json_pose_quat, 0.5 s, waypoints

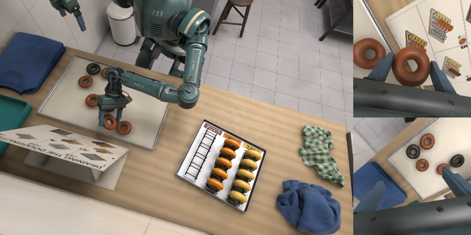R 377 -176 1107, 0 0 -100, 0 100 0, 110. L 566 172 903, 64 31 -70, 76 -34 55, 68. Base. Camera 701 555 1738, -37 -19 -91, -62 78 9
{"right": {"position": [0.377, -0.176, 1.107], "rotation": [0.000, 0.001, -1.000, -0.001], "gripper": 0.110}, "left": {"position": [0.566, 0.172, 0.903], "rotation": [0.085, 0.725, 0.570, 0.378], "gripper": 0.068}, "base": [0.000, 0.000, 0.000]}

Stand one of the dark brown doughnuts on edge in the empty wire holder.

{"left": {"position": [0.533, 0.315, 0.912], "rotation": [0.231, 0.490, 0.786, 0.300]}}
